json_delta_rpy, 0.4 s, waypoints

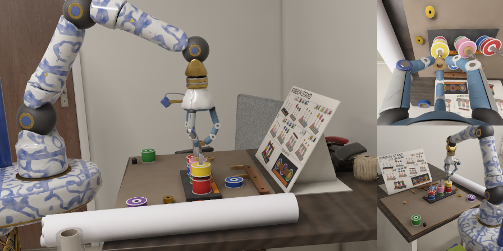R 481 -219 174, 0 0 -100, 72 70 0, 23, tips 0 -21 145, 17 10 145, -17 10 145. Base. Camera 68 -1286 449, 33 92 -20, 94 -35 -5

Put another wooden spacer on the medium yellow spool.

{"arm": {"position": {"x": 0.1, "y": 0.0, "z": -28.2}, "grip": 0.06, "thumb": {"thumb_x": 0.0, "thumb_y": 3.3, "thumb_z": -1.3}, "index": {"index_x": -4.9, "index_y": -2.9, "index_z": -2.2}, "middle": {"middle_x": 4.8, "middle_y": -2.0, "middle_z": -2.1}}, "base": {"forward": 0.1, "left": 0.1, "turn_left": 0.0}}
